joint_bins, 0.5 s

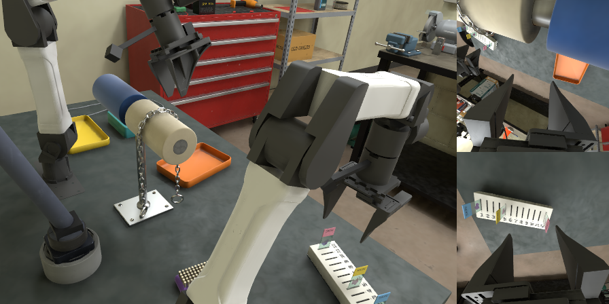R joints 1 27 72 83 89 -3, 398 -296 119, -4 1 -100, -6 100 1, 75. L joints 38 -3 75 81 83 38, 266 77 270, 27 -37 -89, 8 93 -36, 63. Camera -95 -516 535, 57 65 -50, 78 -62 8

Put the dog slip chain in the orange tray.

128 128 128 128 128 128 255 201 123 108 124 197 135 157
